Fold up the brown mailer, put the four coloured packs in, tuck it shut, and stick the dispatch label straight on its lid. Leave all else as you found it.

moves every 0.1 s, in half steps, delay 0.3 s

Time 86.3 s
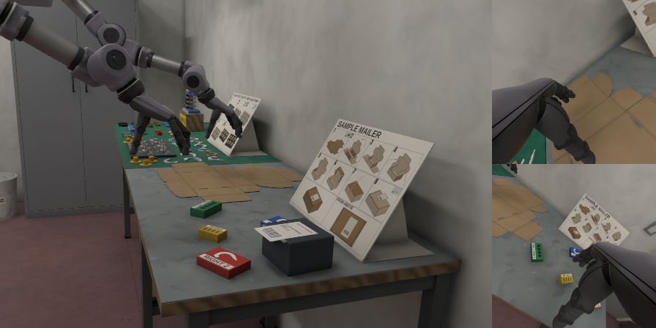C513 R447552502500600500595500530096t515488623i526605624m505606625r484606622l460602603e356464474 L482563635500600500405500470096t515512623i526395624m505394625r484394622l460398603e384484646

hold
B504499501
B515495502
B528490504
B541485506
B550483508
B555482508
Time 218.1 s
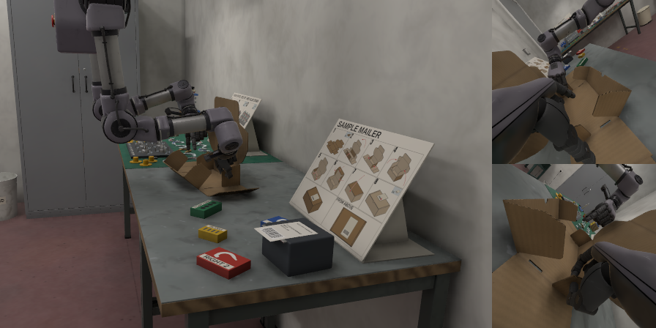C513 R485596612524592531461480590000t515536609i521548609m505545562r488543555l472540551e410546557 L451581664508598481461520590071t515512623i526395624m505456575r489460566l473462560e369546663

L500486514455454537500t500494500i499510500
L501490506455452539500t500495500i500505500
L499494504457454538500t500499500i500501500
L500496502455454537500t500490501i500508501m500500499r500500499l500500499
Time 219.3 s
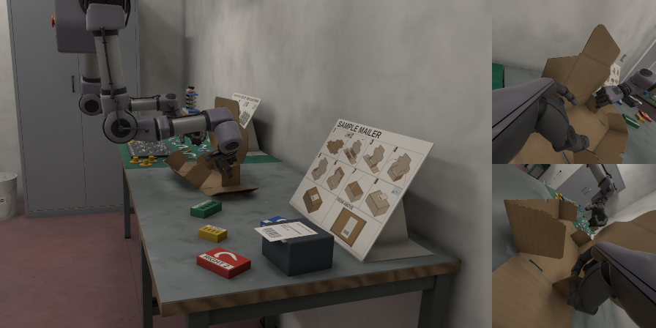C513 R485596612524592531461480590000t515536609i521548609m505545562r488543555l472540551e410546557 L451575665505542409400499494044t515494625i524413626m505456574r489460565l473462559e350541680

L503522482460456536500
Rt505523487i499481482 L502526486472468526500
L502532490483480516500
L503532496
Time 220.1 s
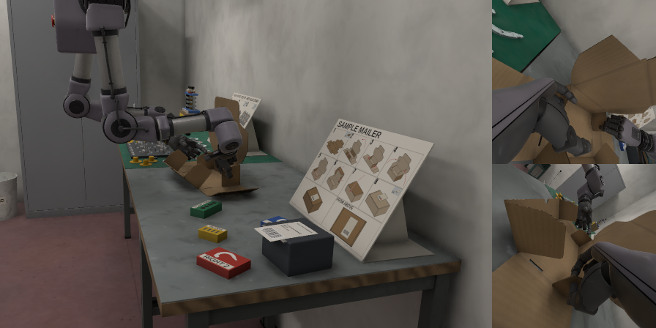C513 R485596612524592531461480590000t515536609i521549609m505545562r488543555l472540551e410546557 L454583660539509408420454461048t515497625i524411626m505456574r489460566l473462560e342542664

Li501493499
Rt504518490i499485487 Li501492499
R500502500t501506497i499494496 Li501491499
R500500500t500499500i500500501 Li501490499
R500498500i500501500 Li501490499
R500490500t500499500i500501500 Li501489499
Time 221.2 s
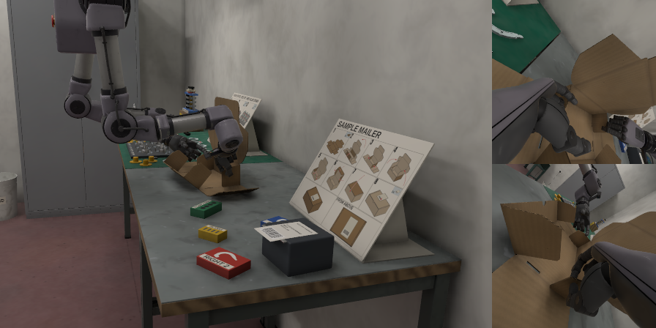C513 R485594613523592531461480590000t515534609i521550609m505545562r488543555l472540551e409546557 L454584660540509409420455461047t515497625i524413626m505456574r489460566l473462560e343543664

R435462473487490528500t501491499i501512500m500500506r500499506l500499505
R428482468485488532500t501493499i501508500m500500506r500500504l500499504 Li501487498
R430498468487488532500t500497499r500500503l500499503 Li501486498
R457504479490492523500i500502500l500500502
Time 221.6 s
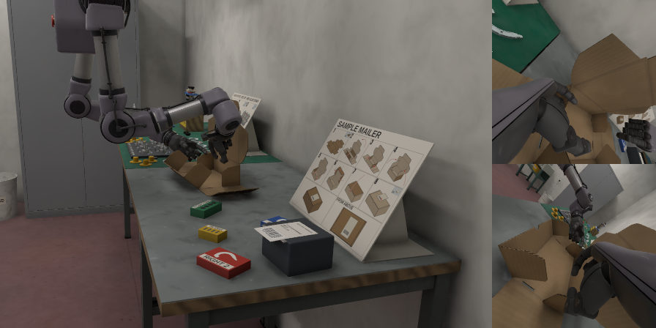C513 R478580610513595528459480589014t515525609i522563609m505544568r489540561l473539554e408546557 L454584660540509409420455461047t515497625i524413626m505456574r489460566l473462560e343543664

R483502491t500502500m500500501 Li501486497
hold
R500500500t500502500
hold
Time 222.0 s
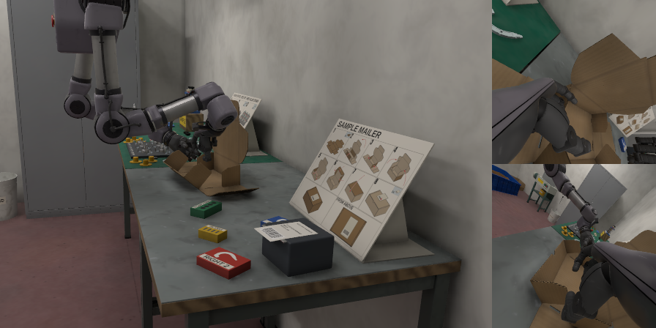C513 R464578603492598519457480588024t515519608i523571609m505544574r489540566l473538559e405546556 L454584660540509409420455461048t515497625i524411626m505456574r489460566l473462560e343543664

hold
R502500498 Li501485497
hold
hold
hold
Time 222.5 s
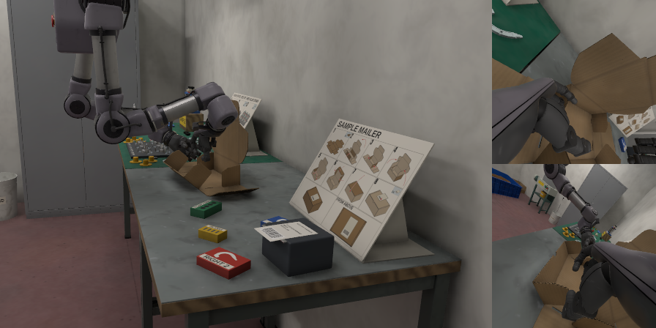C513 R464578603491598518457480588022t515521608i523572610m505544574r489540566l473538559e405546556 L454584660540509409420455461048t515497625i524412626m505456574r489460566l473462560e343543664

R500514500t500503500i500497500
R500526500t501504500i500496499m500500499
R498530500500502500500t500501500i500499500m500500501
R500530500t500501500i500498500m500500501
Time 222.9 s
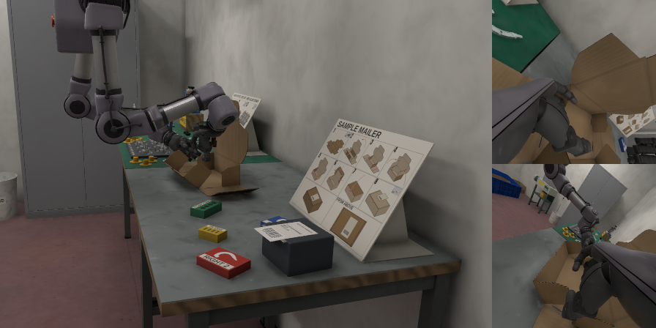C513 R464578603491598518457480588022t515521608i523572610m505544574r489540566l473538559e405546556 L454584660540509409420456461049t515497625i524410626m505456574r489460566l473462560e343543664

R500532500t500507498i499492497m500500498r500500498l500500498
R500528502t500499500i500500501m500500499r500499500l500499500
R498516500t500498500i500503501l500500501
R498506500t500497501m500500501r500500501l500500501 Li501489498
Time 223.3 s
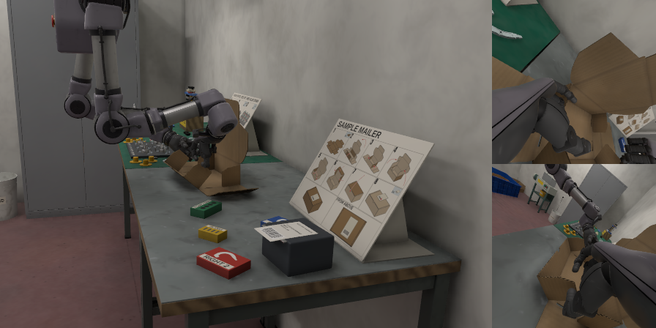C513 R464585603491598518458479588018t516523608i523569609m505544575r489540566l473538559e405546555 L454584660540509409419456461049t515497625i525409625m505456574r489460566l473462560e343543664

hold
hold
Rt500501500i500498500 Li501490498
Rt500505500i500495500 Li501491499
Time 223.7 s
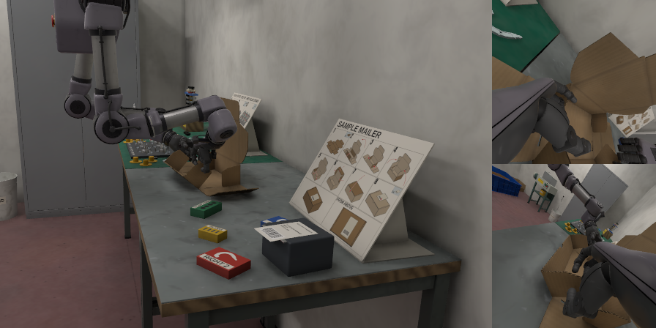C513 R464589603491598518457480588017t516524608i523569610m505544574r489540566l473538560e404546556 L454584660540509409419456461050t515497625i525408625m505456574r489460566l473462560e343543664

hold
Ri500495500 Li501492499
Ri500495500 Li501493498
Rt500501500i500495500 Li501494498
Rt500502500i500495500
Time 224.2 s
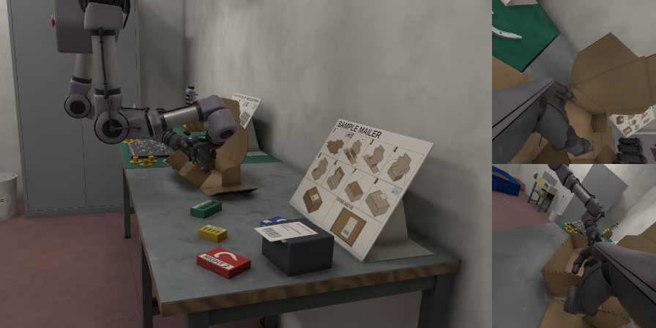C513 R464589603491598518457480588011t516528608i522564609m505544574r489540566l473538559e404546556 L454584660540509409419456461050t515497625i525407626m505456574r489460566l473462560e343543664

Rt500503500i500495500 Li501494499
Rt500504500i500495500
Rt500504500i500495500
Rt500504500i500495500
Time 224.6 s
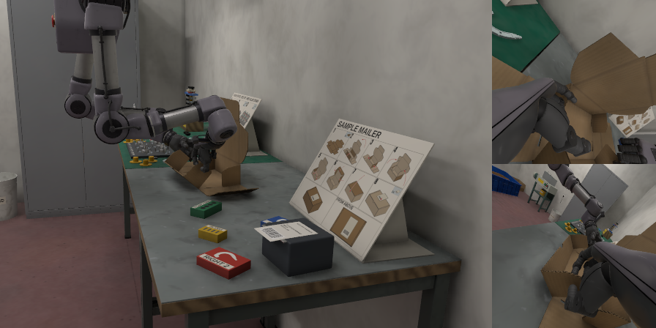C513 R464588603491598518457480588005t516530608i522558610m505544574r489540566l473538559e404546556 L455584660540509409419456461049t515497625i525409626m505456574r489460566l473462560e343543664

Rt500504500i500496500
Rt500504500 Li501495499
Rt500503498i500496497
Rt501511493i499488491m500500498r500500498l500500498
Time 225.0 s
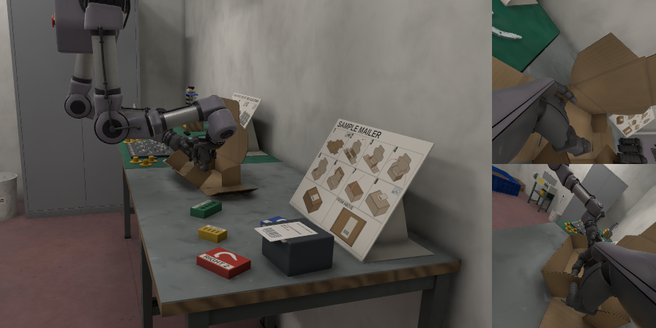C513 R464588603491598518457480588000t516535608i521552610m505544574r489540566l473538559e404546556 L455584660540509409419456461049t515497625i525409626m505456574r489460566l473462560e343543664

Rt503519488i499482485m500500497r500500497
Rt504521487i499481484m500500497r500500497l500500497
Rt504522487i499480484m500500497r500500497 Li501495499
R498500500m500500497r500500497l500500498
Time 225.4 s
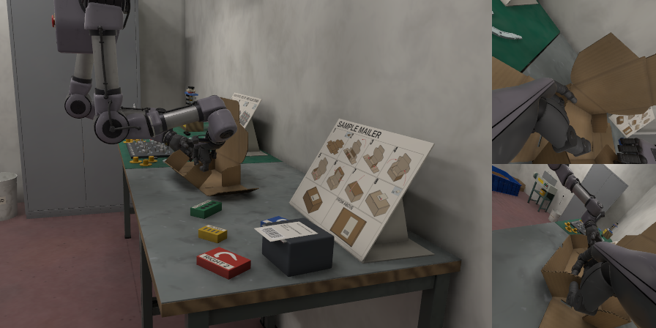C513 R464589603491598518458480588000t516536608i521551609m505544573r489540565l473538558e404546556 L455584660540509409419456461049t515497625i524410626m505456574r489460566l473462560e343543664

Rm500500497r500500497l500500498
R498500500m500500497r500501497l500500498
hold
R498500500m500500497r500501498l500501498
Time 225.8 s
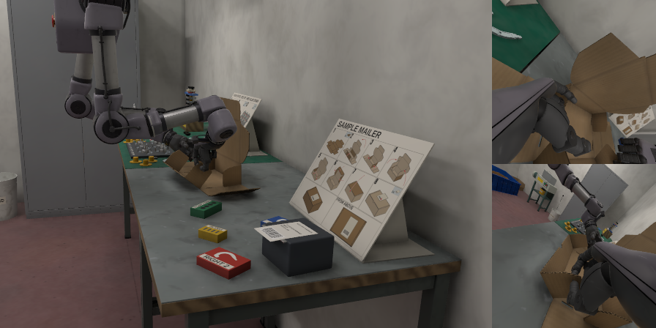C513 R464589603491598518458480589000t515537608i521551609m505544569r489540561l473538556e404546556 L455584660540509409419456461049t515497625i524410626m505456574r489460566l473462560e343543664

hold
Rm500500497r500501498l500501498 Li501495499
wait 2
Rm500501499r500501499l500501499
hold
R496498499
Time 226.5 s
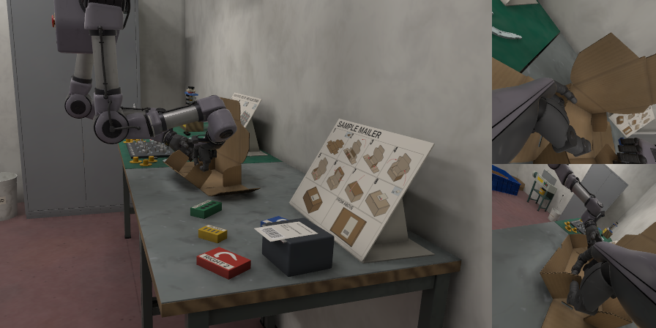C513 R464589604491598518458480589000t515537608i521551609m505544563r488543556l472539551e404546556 L455584660540509409419456461048t515497625i524410625m505456574r489460566l473462560e343543664

hold
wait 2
R508506503
R517512507
R524514512
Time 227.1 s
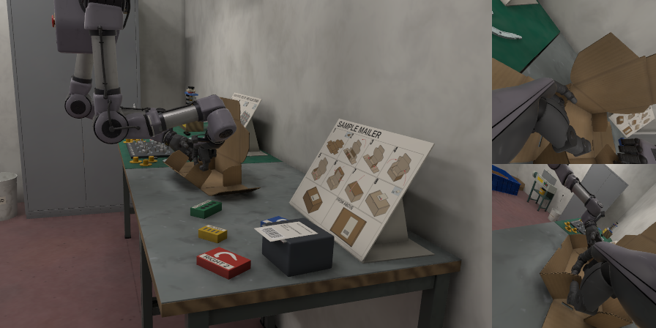C513 R464588604491598518458480589000t515537608i521551610m505545562r488543555l472540551e404546556 L455584660540509409419456461048t515497625i524410625m505456574r489460566l473462560e343543664

R526518512
R526522512
R525526510
R523530510
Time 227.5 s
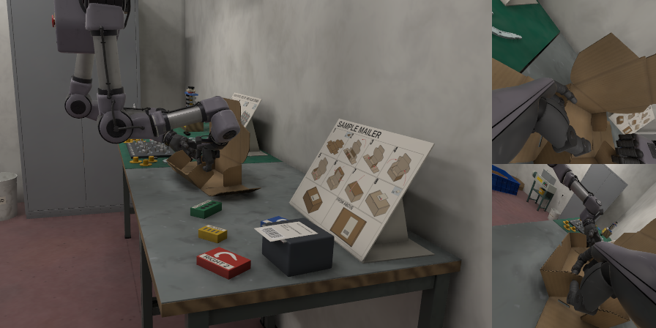C513 R467589606491598518458480589000t516537608i521551609m505545562r488543555l472540551e407546558 L455584660540509409419456461048t515497625i524410625m505456574r489460566l473462560e343543664

R519530509
R513528506 L492512499500500500500
R508524501 L492516499505498493500i501494500
R502518498 L492520497509498483500
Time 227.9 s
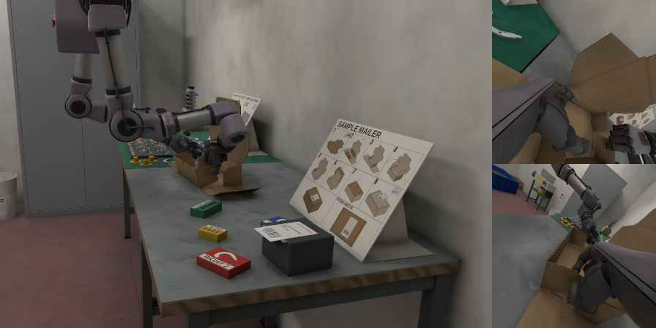C513 R473593609491598518458480588000t516537608i521550609m505545562r488543555l472540551e414545561 L455584660540509409419456461048t515497625i524411625m505456574r489460566l473462560e343543664

L492522497512498478500
L494522497512498476500
L494522497512498478500
L496522499509498481500
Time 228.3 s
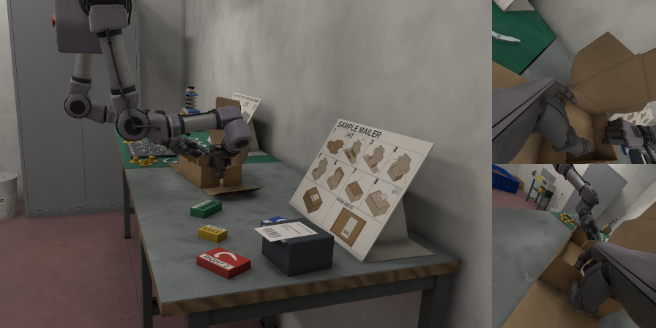C513 R476597610491598518458480588000t516538607i521550609m505545562r488543555l472540551e417545562 L455585660542509410416465458049t515497625i524410626m505456574r489460566l473462560e343542664

L496522499508500485500i500497499
L496518499505500493500t500498500i500499500
Lt497487500i499511500m500500498r500500498l500500498
Lt496477499i498521499m500500497r500500497
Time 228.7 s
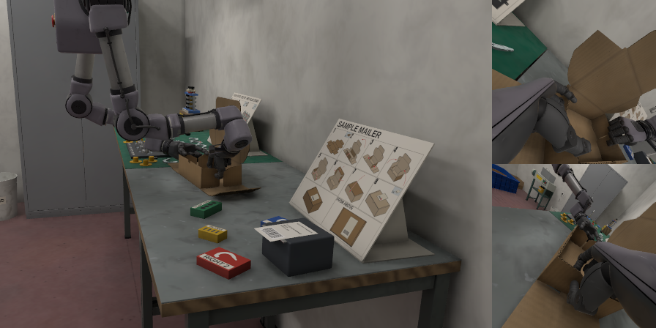C513 R476597610491598518458480588000t516538607i521550609m505545562r488543555l472540551e417545562 L454588659545510411412486454050t515497625i525408626m505456574r489460566l473462560e344543666

Lt496477498i498521498m500500497r500500497l500500497
Rt503516492i499484489 Lt496493500i500507500m500500497r500500497
R496508497t501506498i500494497 Lt495505501i501495501m500500497r500500497l500500498
R496506497t500499500i500499500 Lt494510501i501488501m500500497r500500497l500500498
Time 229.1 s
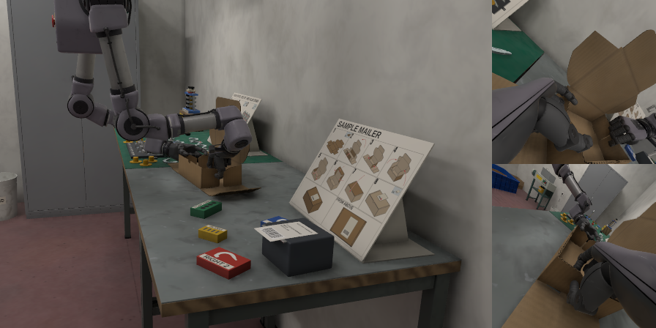C513 R476597610491598518458480588000t516538607i521550609m505545562r488543555l472540551e417545562 L455589660546510412412491454036t520489625i524418626m505456572r489460564l473462558e345543667

R497504495i500501500 L496512497t494510500i501488501m500500497r500499497l500500498
R497502495t500499500 Lt494509499i501487500m500500497l500499498
R498498498t500499500i500501500 Lt494508499i501487500m500500499r500499500l500499499
R500494500t500497500i500503500 Li501487500m500500502r500500502l500499501
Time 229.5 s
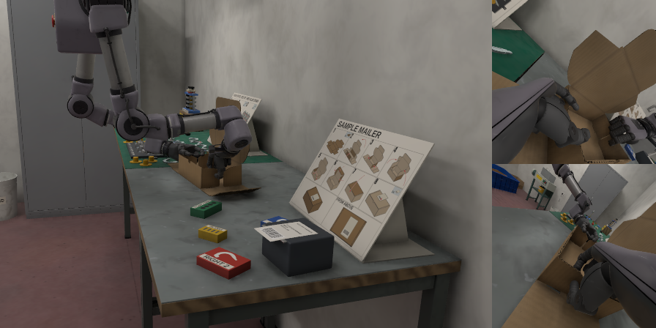C513 R476597611491598518458480588000t516537607i521551609m505545562r488543555l472540551e417545562 L454589660545510411412490454026t521483625i523428626m505456568r489460560l473462555e344543667

R500480500t500492501i501510500m500498503r500499503l500499502 Lt494506500m500500503r500501503l500500502
R500464500t500489502i501513500m500499508r500497506l500499504 Li501488500m500500503r500501503l500501502
R500454500t500489500i501513500m500498508r500498507l500499504 Lm500500503r500500503l500501502
R503452494502500500500t500490500i501511500m500500506r500499506l500499505 Lt493501500r500500502
